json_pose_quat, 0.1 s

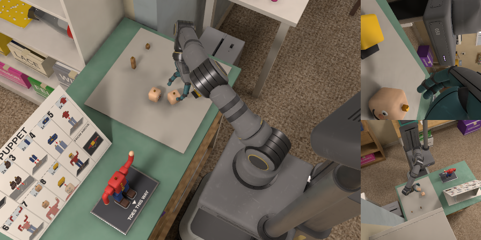R 429 -136 76, 29 50 -82, -86 51 0, 58, tips 12 4 105, 18 75 105, 3 75 105. Base. Camera 124 475 1198, 18 -41 -89, -88 -47 3
{"arm": {"position": [0.429, -0.136, 0.076], "rotation": [0.261, -0.474, 0.827, 0.150], "gripper": 0.058, "thumb": [0.012, 0.004, 0.105], "index": [0.018, 0.075, 0.105], "middle": [0.003, 0.075, 0.105]}, "base": [0.000, 0.000, 0.000]}

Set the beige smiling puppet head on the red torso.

{"arm": {"position": [0.429, -0.137, 0.052], "rotation": [0.261, -0.474, 0.828, 0.149]}}
